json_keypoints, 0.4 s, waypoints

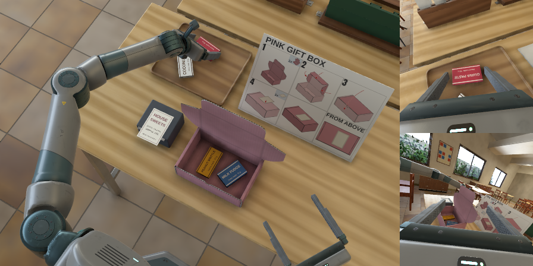R 440 -249 304, 52 85 -7, 85 -51 16, 128. L 906 298 37, 63 -10 -77, -16 -99 0, 109. Base. Camera 90 -230 1486, 32 23 -92, 53 -85 -3
{"right": {"points": [377.3, -351.2, 313.0, 377.5, -211.7, 292.7, 502.7, -287.0, 316.3]}, "left": {"points": [830.1, 309.8, 129.3, 895.4, 233.8, 36.8, 916.4, 361.5, 37.2]}, "base": [0.0, 0.0, 0.000]}

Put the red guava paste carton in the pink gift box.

{"right": {"points": [376.7, -351.1, 313.2, 377.0, -211.6, 292.9, 502.2, -286.9, 316.7]}, "left": {"points": [831.9, 309.2, 118.4, 897.4, 233.0, 26.1, 918.4, 361.2, 26.6]}}
